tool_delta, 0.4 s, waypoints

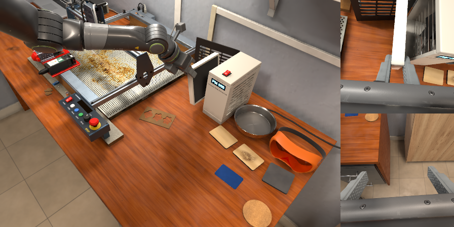R 36 474 -140, 54 68 50, 71 -5 -70, 110. L 80 537 698, 55 78 29, 67 -21 -71, 19. Camera 704, 1 73 68, 100 -2 0

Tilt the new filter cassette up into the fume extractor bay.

R500500500500500500500 L506502505500500500481
